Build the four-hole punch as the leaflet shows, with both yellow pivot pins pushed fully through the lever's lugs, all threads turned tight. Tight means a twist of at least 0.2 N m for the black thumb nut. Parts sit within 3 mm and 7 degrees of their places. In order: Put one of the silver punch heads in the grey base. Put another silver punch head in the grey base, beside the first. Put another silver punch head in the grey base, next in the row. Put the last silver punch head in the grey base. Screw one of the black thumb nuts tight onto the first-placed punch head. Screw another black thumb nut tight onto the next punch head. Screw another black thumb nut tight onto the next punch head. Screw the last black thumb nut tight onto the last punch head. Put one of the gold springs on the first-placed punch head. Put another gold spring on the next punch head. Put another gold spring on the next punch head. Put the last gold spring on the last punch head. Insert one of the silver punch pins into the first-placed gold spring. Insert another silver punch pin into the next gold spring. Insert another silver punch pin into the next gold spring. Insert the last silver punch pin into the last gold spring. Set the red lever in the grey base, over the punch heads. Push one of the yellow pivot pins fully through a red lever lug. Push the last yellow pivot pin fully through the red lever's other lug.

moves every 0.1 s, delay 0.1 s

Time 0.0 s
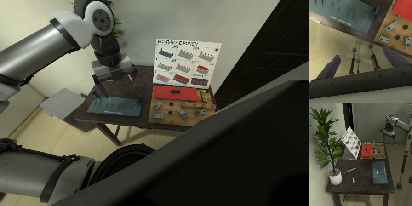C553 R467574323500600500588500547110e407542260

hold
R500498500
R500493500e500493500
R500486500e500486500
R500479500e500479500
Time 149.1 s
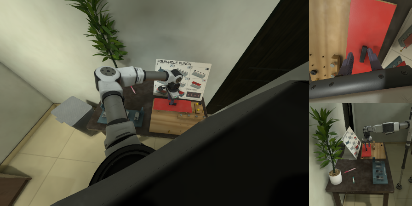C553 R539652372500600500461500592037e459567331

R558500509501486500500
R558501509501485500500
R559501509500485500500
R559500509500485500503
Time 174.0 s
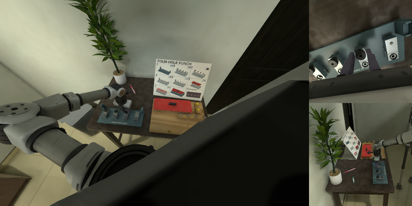C553 R447662353499600501598501480031e409562281

R500500500500484500500
R500500500500467500500
R500500500500451500500
R500500500500442500500
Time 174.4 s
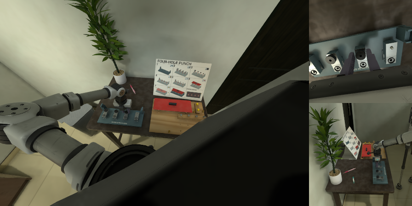C553 R447662353499600501598501520031e409562282

R500500500500438500500
R500500500500437500500
R500500500501436500500
R500500500501436500500
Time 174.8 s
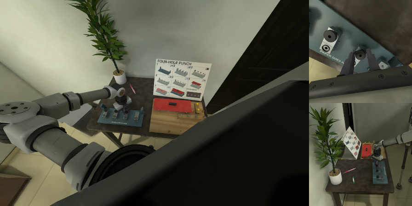C553 R447662353499600501547500588031e410561282

R500500500500436499500
R500500500500436499500
R500500500500437500500
R500500500500437500500
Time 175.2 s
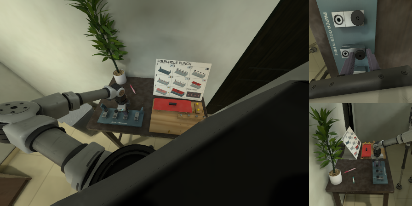C553 R447662353499600501461499592031e410561282

R500500500500436500500
R500500500500436500500
R500500500500437500500
R500500500500437500500
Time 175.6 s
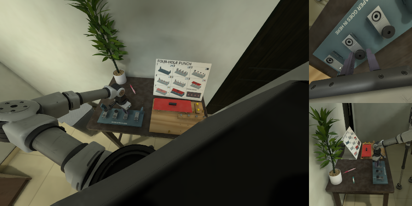C553 R447662353499600501407499537031e410560282

R500500500500436500500
R500500500500436500500
R500500500500436500500
R500500500500436500500
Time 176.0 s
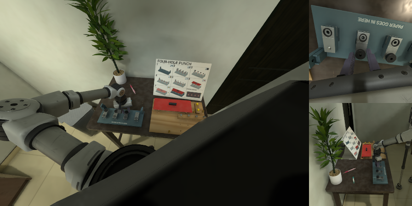C553 R447662353499600501419500442031e410559283

R500500500500437500500
R500500500500437500500
R500500500500437500500e500499500
R500500500500438500500
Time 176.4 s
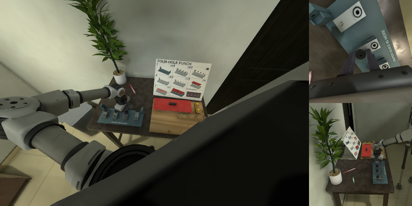C553 R447662353499600501483501401031e411558283

R500500500500445500500
R500500500500455500486
R500500500500473500500
hold
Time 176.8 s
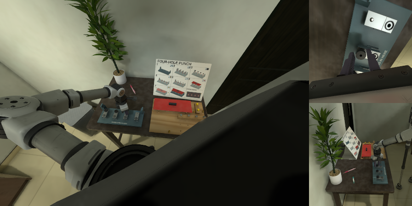C553 R447662353499600501552501414031e411557284

hold
R500500500500500500500
hold
R500500500500503500500
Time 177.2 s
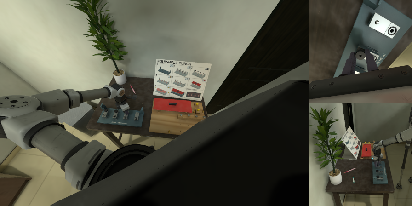C553 R447667352500600501555501416025e410561283

R500500500500516500500
R500500500500533500500
R500500501500549500500
R500500501500558500500
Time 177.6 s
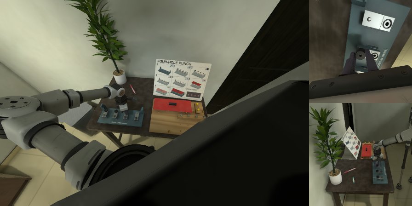C553 R447663353500600500507500400025e411558283

R500500501500562500500
R500500501501563500500
R500500501501564500500
R500500501500564500500
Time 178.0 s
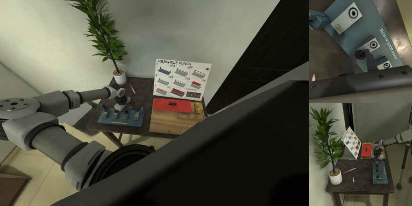C553 R447663353499600500427500432025e410559283

R500500501500564500500
R500500501500563500500
R500500501501563500500
R500500501501564500500
